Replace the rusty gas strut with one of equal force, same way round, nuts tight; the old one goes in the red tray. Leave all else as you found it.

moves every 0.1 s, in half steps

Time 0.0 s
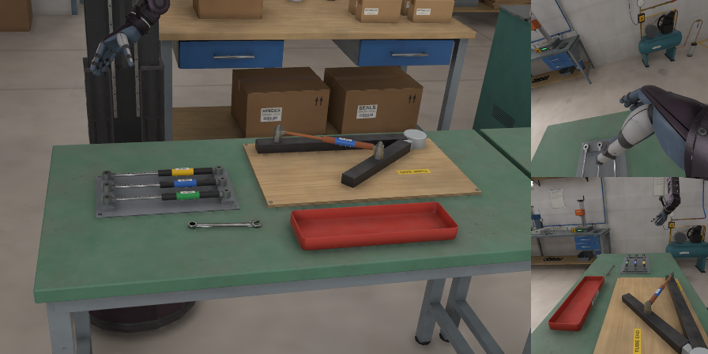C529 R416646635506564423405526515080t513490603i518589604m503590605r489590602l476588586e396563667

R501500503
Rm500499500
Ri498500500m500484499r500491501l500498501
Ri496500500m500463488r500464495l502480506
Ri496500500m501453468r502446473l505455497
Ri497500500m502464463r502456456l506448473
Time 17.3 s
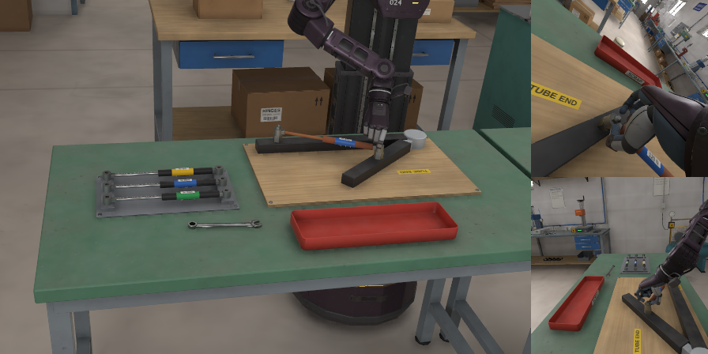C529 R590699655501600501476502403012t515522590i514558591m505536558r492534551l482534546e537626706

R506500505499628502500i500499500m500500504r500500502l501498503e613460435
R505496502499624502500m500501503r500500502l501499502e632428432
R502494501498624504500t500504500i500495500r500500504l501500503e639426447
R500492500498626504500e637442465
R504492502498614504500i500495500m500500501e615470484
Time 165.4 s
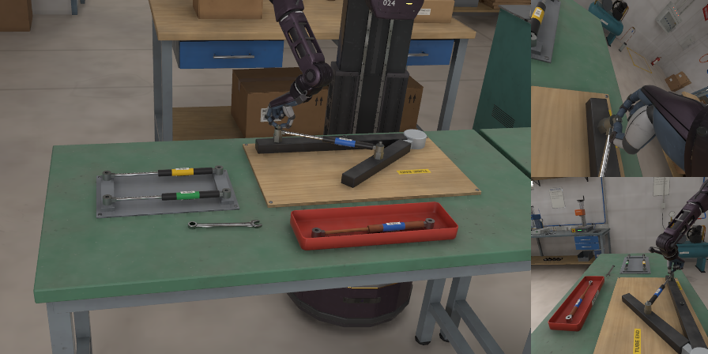C529 R522698673500600500416500554002t513527589i516548592m506536554r492534549l482533544e522609705

R501498498500484500500t501498500i500502499m500500501
R498498499500426500500t500495501i500504499
R497498501500388500500t500493501i499508500m500500502r500500502l500500501
R501498503501374498500t500493501m500500504r500500503l500500503e446486546
R503498503501374498500t501499500i499504500m500500505r500500503e424508575
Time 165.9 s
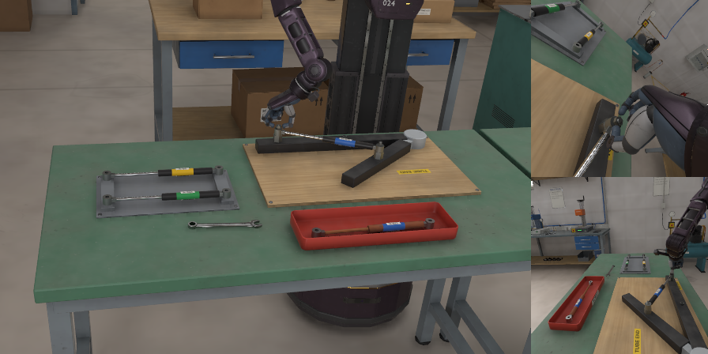C529 R522698673500600501400500496013t514520590i515556592m506536556r492533551l482533546e517605709

R502500501498374499500m500500505r500501503l501500503e416532598
R498500499498374499500m500500504r500500503e417536616
R496496498498374499500t500501500r500500502e429526617
R496496498497374501500t500505500i500495500l500500501e446512605
R498496499497374501500
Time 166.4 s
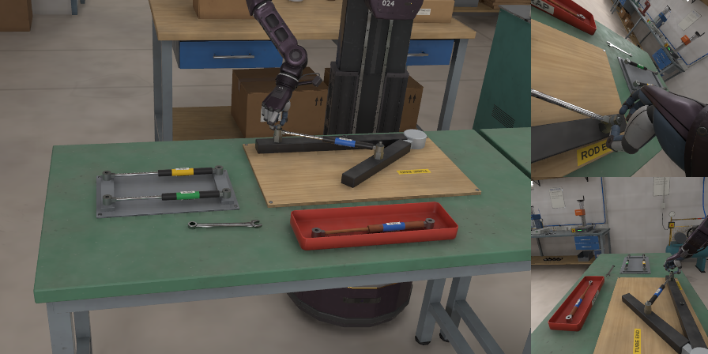C529 R522698673500600501456501410011t514522590i514556591m506536562r492534555l482533549e499611734

R497498497497400501500e479498550
R497496497498446499500t500502500i501495500
hold
R501498498t500497500i500499500
Rt500500499i500498498
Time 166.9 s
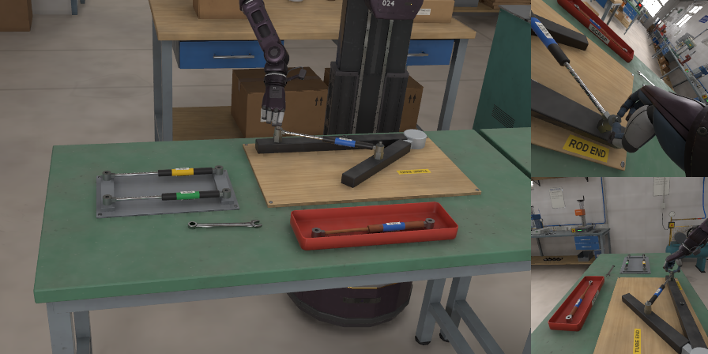C529 R521698672500600500501500400005t514526590i515550592m506536562r492534555l482533550e496610740

R502500501500508500500t501504498i501496497m500500498r500500498l500500498
R501500503500550500500t500507497i501493496m500500497
R503500503500596500500t501506497i501494497r500500497l501500498
R503500503500624500500t501507498i501492497m500500497l501500498e526524448
R505500502499626502500m500500497r500500498
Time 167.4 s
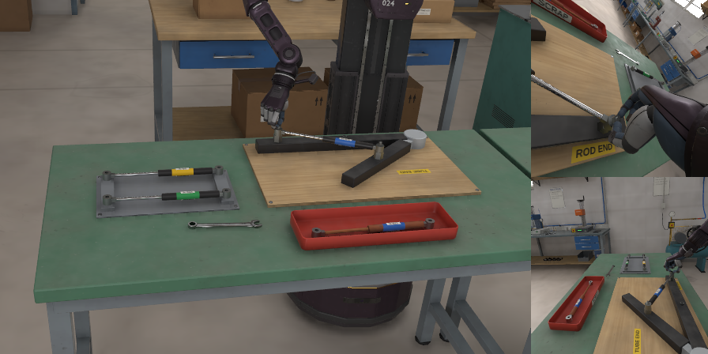C529 R521698673501600501450501413003t515527589i515549590m506536559r492534552l483533547e498613736

R505500502499620502500r500500498l500500498
R505502502499606502500t501507497m500500497r500500498l500500498e545518430
R508504501500604500500r500500498e555482413
R506502501502614501500e575458393
R505498498502624501500m500501498r500501498l500501498e584454398
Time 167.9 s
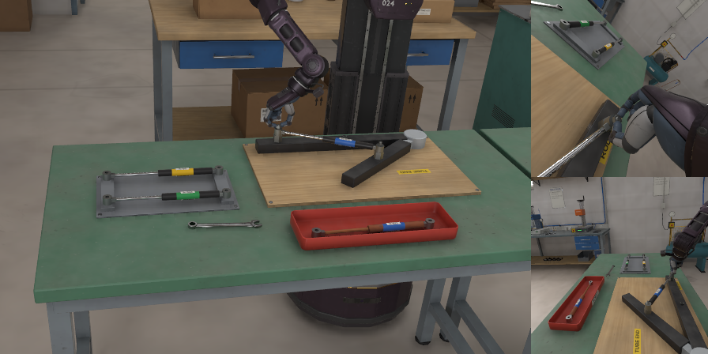C529 R522698674501600500400501491002t514528589i515549591m506536555r492533550l482533545e511613716

R503498497501630503500e582470416
R503496497499612502500t501504499i501495498m500500499r500500499l500500499e563486443
Rt500501500i500499500m500499501r500499501l500499501
R499498497500498500500t501498500i500502500
R498498499500434500500t501496500i500504499
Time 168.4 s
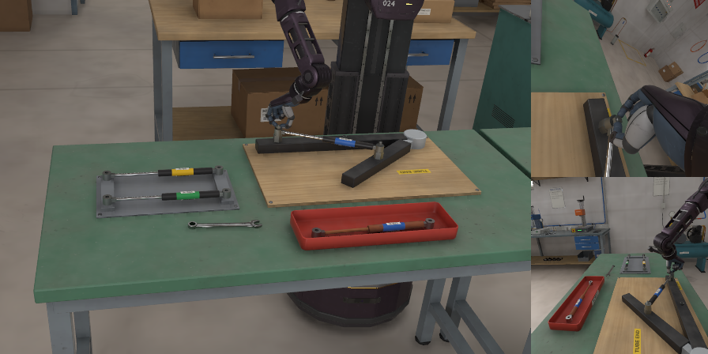C529 R522698673500600500416500555003t514527590i515550592m506536554r492533549l482533544e523608704

R498498499500394500500t500494500i499507499m500500502r500500501l500500501
R501498503500376500500t500494501m500500504r500500502l501499502e451482541
R501500503501372498500t500498501m500500505r499501504l500500503e430504567
R501500503501372498500m500500505l500500503e414530597
R500500500498374499500r500500502e416538613
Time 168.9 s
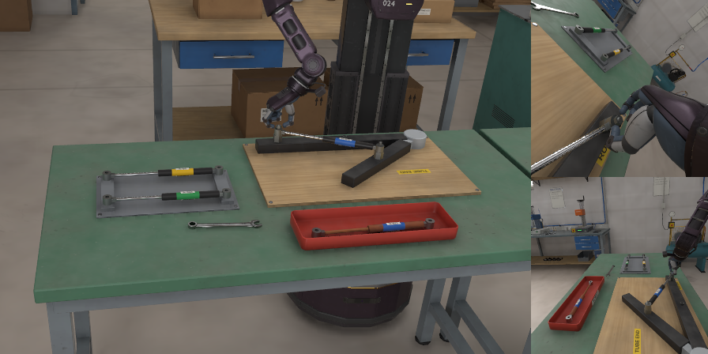C529 R522698673501600501409501459012t514521590i514557591m506536560r492534553l482533547e509607717

R498498499497374501500m500501502r500500502e426534620
R496496498497372501500t500505500i500496500m500501502r500500502l500500502
R496496498498374499500r500500502e460498583
R499498497498392499500i500496501
R499498497498436499500t500502500i500496501
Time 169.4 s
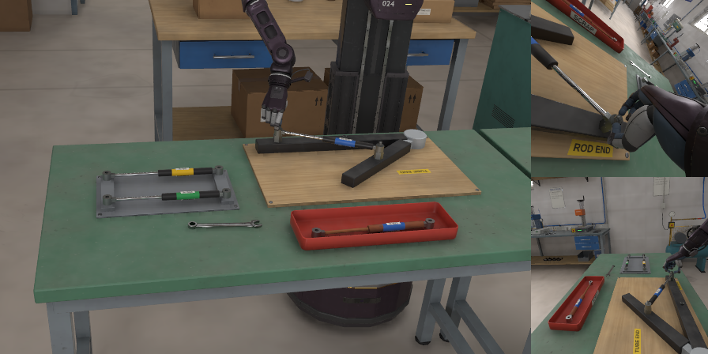C529 R521698673500600501491501400006t514526590i515553591m506537563r492534555l482533550e497610739

Ri500495500
Ri501496500
Rt500499499i500498498m500500499
R500500500498504499500t501503498i501496497m500500497r500500498l501500498
R499500502500540500500t501507496i501494495
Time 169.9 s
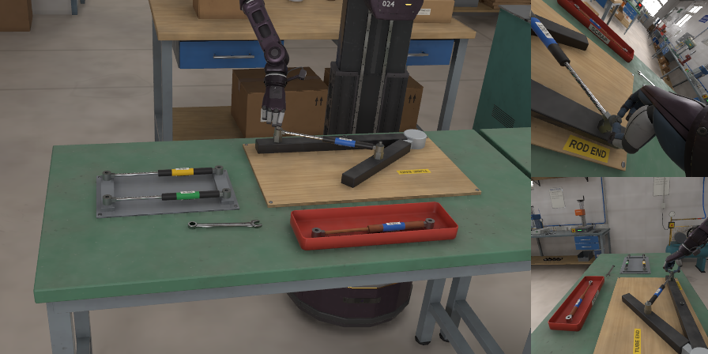C529 R521698672500600500500500400004t515526590i515549591m506537561r492534555l482533549e496610740

R500500504500588500500i501494497m500500497r500500497
R503498503500620500500t500508497i501493497m500500497l501500498
R503498503500628500500r500500498
R504500502500630500500m500500497r500500498l500500498
R505502502502630501500t501508497i501492497r500500498l500500498e556508411
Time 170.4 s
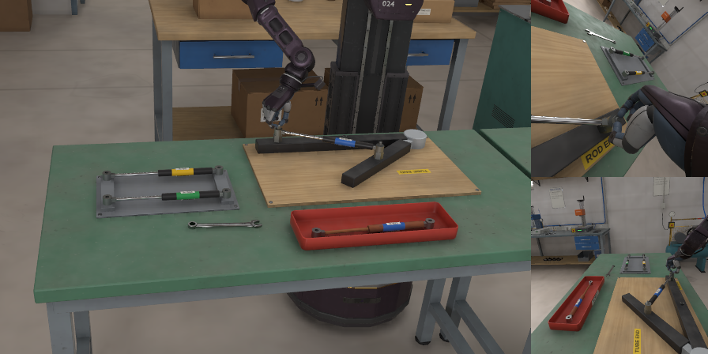C529 R521698673501600500420501440003t514527590i515549591m506537557r492533552l483533546e502616729

R508502501502630501500m500500497r500500498e575474389
R504500500501630503500e583454390
R503498499500632504500i502492496m500500498r500501498l500501498e584462406
R503496499501628503500t501506498i501493497r500500499l500500499e573480432
R503496497500586500500t501503499i501497499
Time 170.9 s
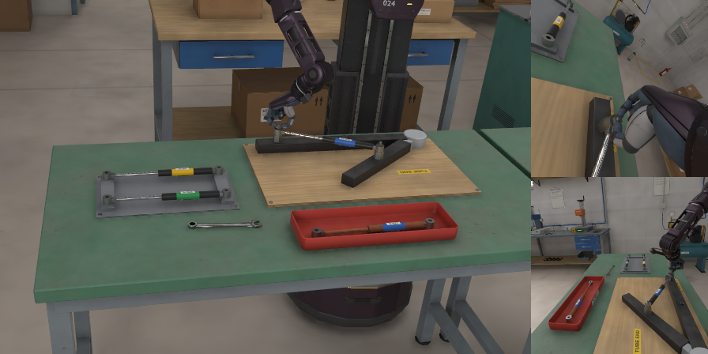C529 R522698673500600500410500544002t514528590i516548592m506537554r492534549l482533544e520609706

R501496498500532500500t500499500i499501500m500500501r500499501l500500501e521492483
R498498499500462500500t501497500i500503499r500500501l500500501
R498498499500410500500t500495501i499505499
R497498501500382500500t500494500i499508499m500500503r500500503l500500501
R501498503501376498500t500495500i499506500m500500505r500500503l500500503e441494552
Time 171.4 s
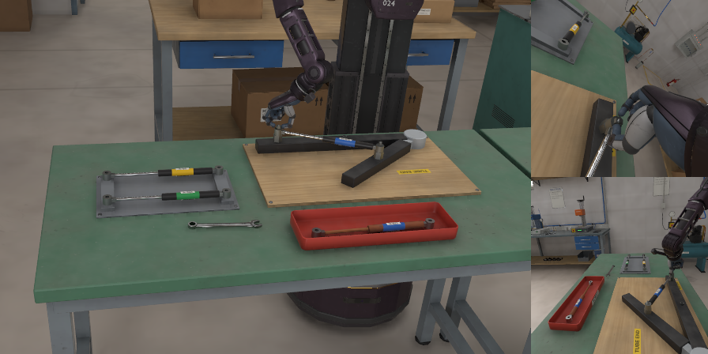C529 R521698673500600500401500512010t513523590i515554591m506537555r492533550l482533545e519605707

R501500503501374498500t501499500i500503500m499500505e417518585
R500500500498374499500m499500505r499501503l501499502e411538609
R498498499498374499500l500499502e419538619
R496496498498374499500t500503500i500497500r500500502l500500502e435524613
R496496498497372501500t500505500i500495500
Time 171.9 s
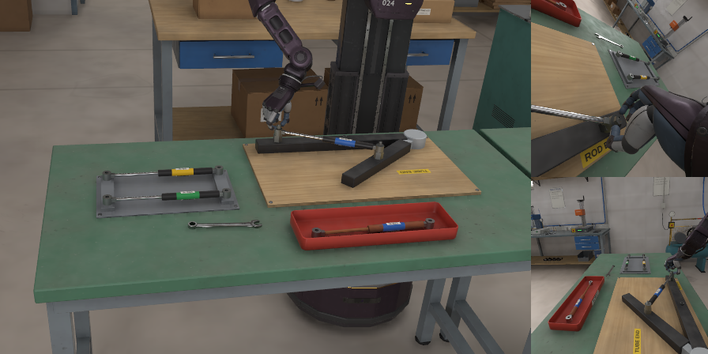C529 R521698673501600501443502418012t514522590i515557591m505537562r492534555l482532549e500611731

R499498497498376499500r500500501e469496569
R499498497498412499500i500495500
R497496497496458498500t500502500i500495500
hold
Rt500499499i500498499
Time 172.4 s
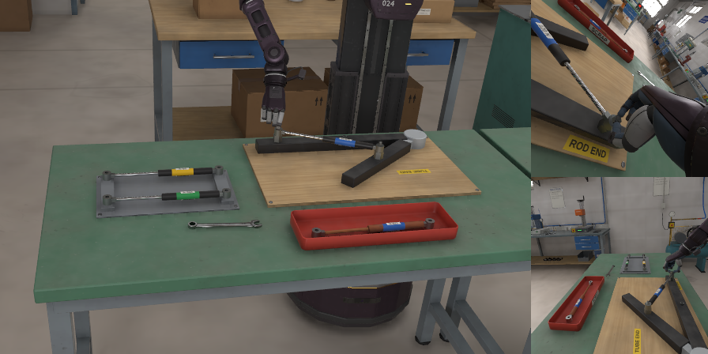C529 R521698672500600500501500400004t514526591i515550592m505537562r492534555l482533550e496610740

Rt501502498i501496497m500500499r500500499l500500499
R500500500500520500500t501506497i501493496m500500497r500500497l501500498
R501502503502564501500t501507497
R503502503502606501500t501507498i502492497m500500497l501501498
R503502503500628500500m500500497r500500498l501500498
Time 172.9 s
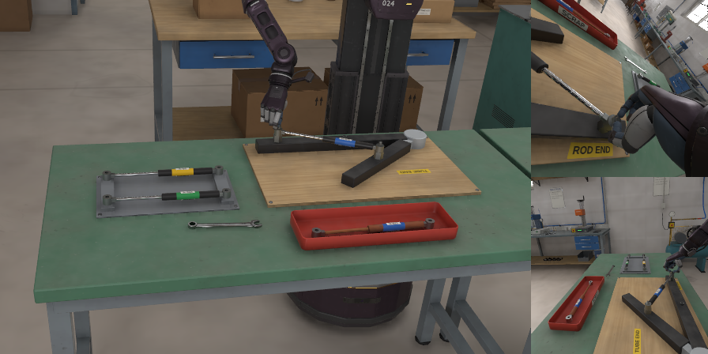C529 R521698673500600501464501407003t515527589i515549591m505537559r492534553l483533548e498612737

R504502502499632502500r500500498l500500498
R505502502499632502500t501507497m500500497r500500498l500500498e551522418
R508504501502630501500e568490395
R507504499502630501500m500500498r500500498l500500498e581460385
R505500498501632503500m500500498r500500498e585460396
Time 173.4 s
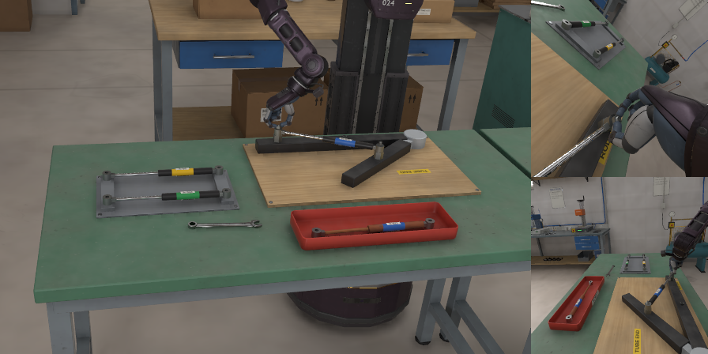C529 R521699674501600500400501491003t514527589i517549592m505537555r492533550l482533545e511613716

R503498497501632503500e582470416
R503496497501612503500t501504499i500495498e562486445
Rt500501500i500499500m500500501r500500501l500500501
R501498498500498500500t500498500i500502500
R498498499500436500500t500496500i500504499
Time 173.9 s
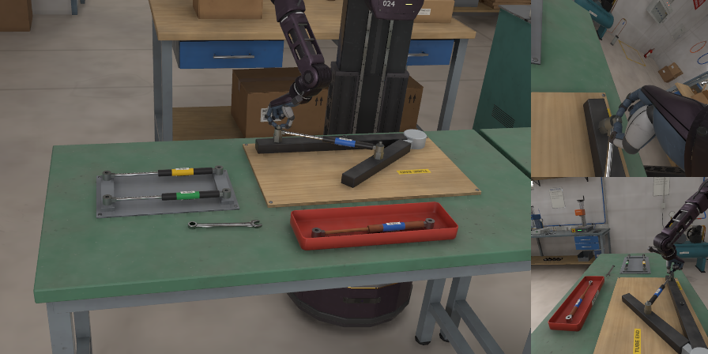C529 R522698673500600500416500555003t513527589i517549592m505537554r492533550l482533545e522609705

R497500501500394500500t501494500i500508499m500500502r500500501l500500501e475470517
R499500502500376500500t501494501i499507500m500500504r500500502l500500502e455476537
R503500503501374498500t500497501i498504500m500500505l500500503e430502567
R501500503501374498500t500501501m500500505r500500502e411528600
R498498499498374499500m500500504r500500502l500500502e410536620
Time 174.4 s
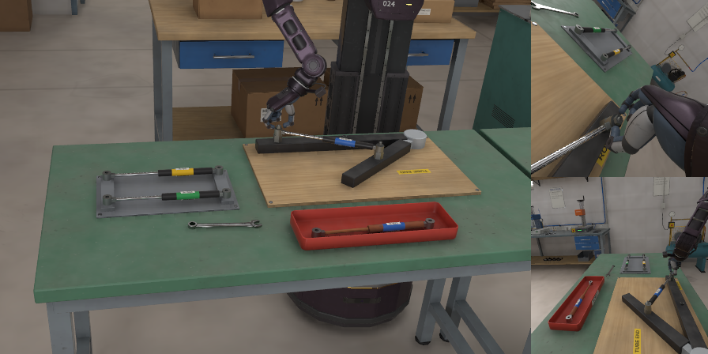C529 R522699673501600501409501459013t514521590i515557591m505537560r492533552l482533548e509607717

R496498498498374499500i499500500e426534620
R496496498498372499500t501505500i500495500r500501503l501500502
R499496497498374499500m500500501e460498583
R499496497498392499500t500504500i500495500
R497498497496436500500i500495500
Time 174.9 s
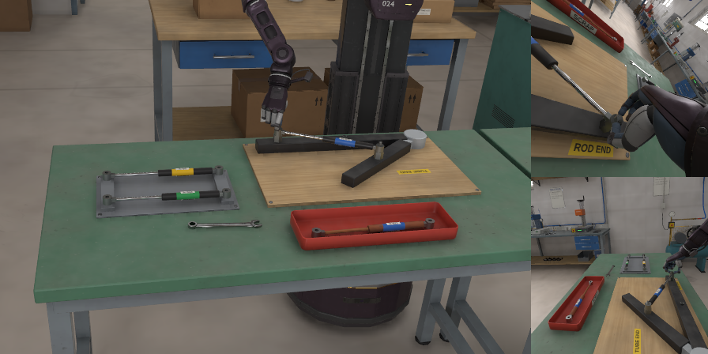C529 R521699673500600501491501400006t515526591i515552592m505536562r492534555l482533550e497610739

R497496497496476498500
Rt500498500i500498500
Rt500500498i500498498m500500499
R502500501500506500500t501504497i501495497m500500497r500500497l500500498
R501502503502542501500t501507497i502493496
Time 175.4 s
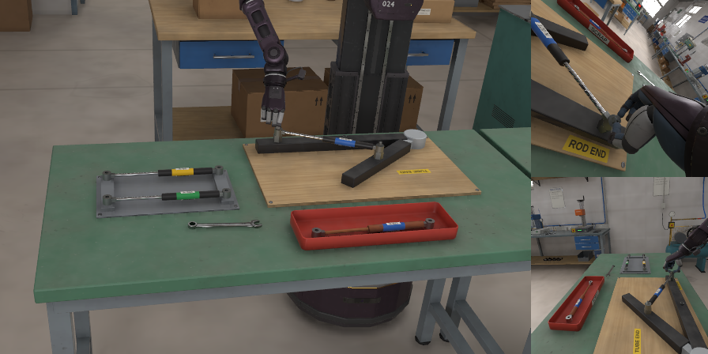C529 R521698672500600500500500400004t515526589i515549591m505536561r492534555l482533550e496610740

R503502503502588501500i501494497m500500497
R505500504500620500500t501507498i501492497m500500497r500500498l500500498
R505500502497630501500r500500498
R505500502499630502500m500500497r500500498l501500498
R507502503502630501500r500500498l501501498e556506411
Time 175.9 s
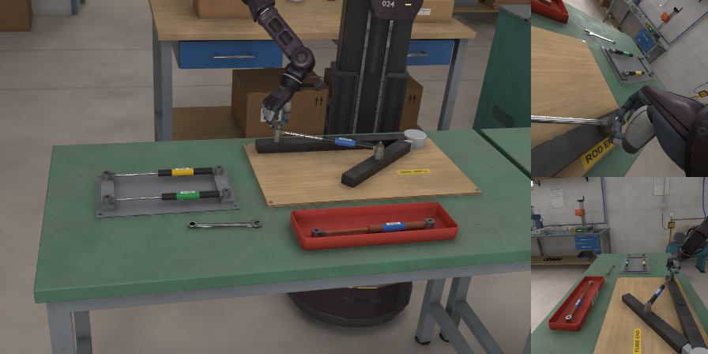C529 R521698673501600500420500440002t514527590i515548592m505536557r492534551l482533546e502616729

R508504501502632501500e575472389
R505502498501630503500i502492495m500500498r499500498l500500498e587454386
R503498497501632503500e585464405
R503496497501628503500t501506498i501493496l500500499e573482432
R502496496499588502500t501503499i500497498r500501500e546492462
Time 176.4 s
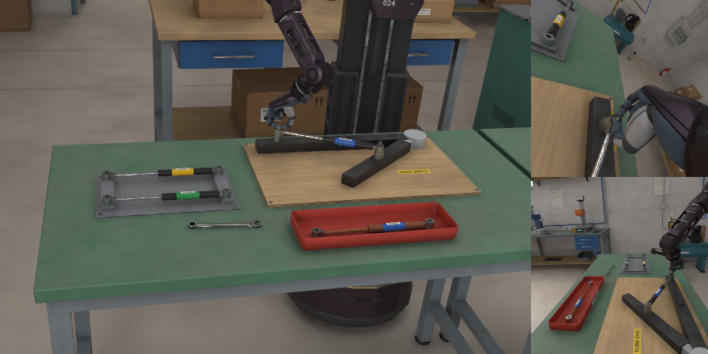C529 R522699674500600500410500545002t514528589i516549592m505537554r491534549l482534544e520610706

R502496496499530502500t500499500i499500500m500500501r501500501l500500501
R498496499500464500500t501497501i500503500
R498496499500412500500t501495501i500504500
R497498501500382500500t500493502i499507500m500500503r500500502l500500501
R501500503501372498500t500495501m500500505r499500503l501499502e441490552
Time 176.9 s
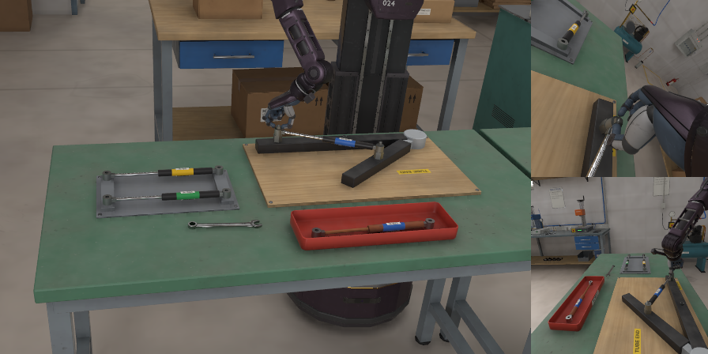C529 R521698673500600500401500512010t514523590i515553592m505536555r492534550l482534545e519605707

R503500503501374498500t500499500m500500505r499500503l501499502e421518583
R502500501498374499500m500500504r500500503l500499502e411534609
R498498499498374499500m500500503r500500503e420536618
R496496498497374501500t501504500i501496500l500500503e436522612
R496496498497372501500t501505500i501495500e452506597
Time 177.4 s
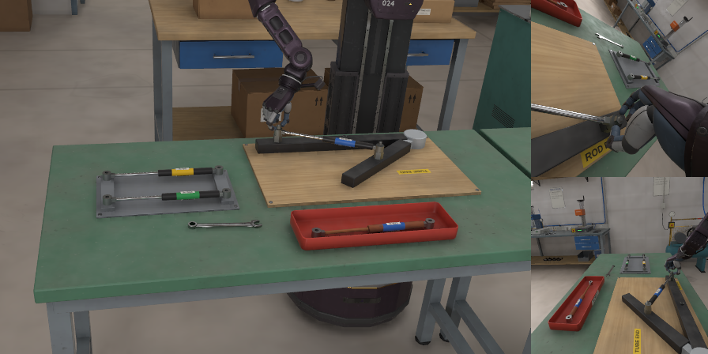C529 R522699673500600501443501418011t514522591i514556592m505536562r492534555l482532548e500611731

R497498497498376499500i501495500
R497498497498412499500t500503500i500494500e483498543
hold
R498498499498492499500t500502500
Rt500498500
